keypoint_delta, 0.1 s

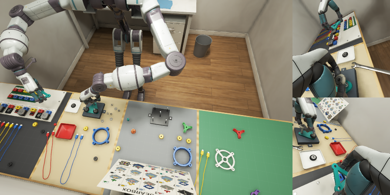R -747 846 559, 0 100 0, 46 0 -89, 68, tips 21 13 153, 29 100 154, 6 101 155. L -417 913 528, -1 100 0, 98 1 20, 16, tips 24 -32 133, 26 -82 135, 9 -55 79. Base. Camera 984, -4 85 52, 100 4 0

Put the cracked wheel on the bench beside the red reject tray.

R500500500507500487493500513t502520498i500487499m500493499 L499483499486500497516500504t500494497i501508496m500500500 B500500500
